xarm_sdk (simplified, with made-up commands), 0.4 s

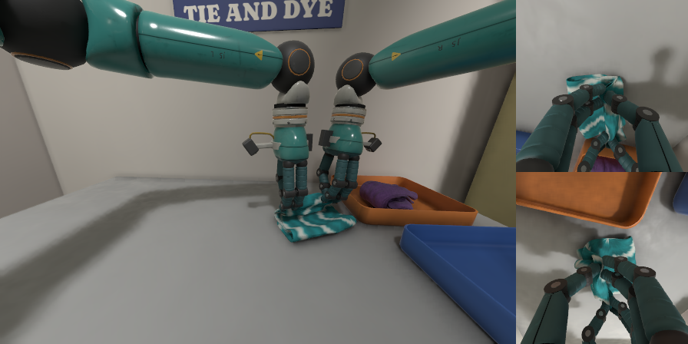R 549 -109 51, -7 12 -99, -96 -28 4, 0, tips 0 -11 145, 12 7 146, -12 4 147. L 508 -18 49, 1 -3 -100, 96 28 0, 0, tips 0 11 146, 12 -3 146, -12 -2 147. Base. Head 6 17. Camera 195 9 207, 95 10 -29, 10 -99 0
right.set_servo_cartesian([549.4, -108.7, 51.2, 177.7, 7.6, -74.1])
right.set_gripper_position(0)
right.move_thumb(0.0, -11.0, 145.4)
right.move_index(11.5, 7.1, 146.3)
right.move_middle(-11.5, 4.0, 147.2)
left.set_servo_cartesian([508.4, -18.3, 49.3, -179.8, 2.0, 106.5])
left.set_gripper_position(0)
left.move_thumb(0.0, 10.8, 145.8)
left.move_index(11.5, -3.1, 146.2)
left.move_middle(-11.5, -2.4, 147.2)
base.move(0.0, 0.0, 0.0)
head.move(5.8, 17.1)

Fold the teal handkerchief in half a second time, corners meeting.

right.set_servo_cartesian([532.4, -113.8, 109.7, 177.7, 7.6, -74.1])
right.move_thumb(0.0, 1.3, 139.8)
right.move_index(11.5, -1.2, 142.7)
right.move_middle(-11.5, -7.7, 142.2)
left.set_servo_cartesian([491.8, -24.7, 107.9, -179.8, 1.9, 106.5])
left.move_thumb(0.0, -3.0, 139.7)
left.move_index(11.5, 6.1, 141.8)
left.move_middle(-11.5, 8.7, 142.0)
base.move(-0.1, 0.0, 0.0)
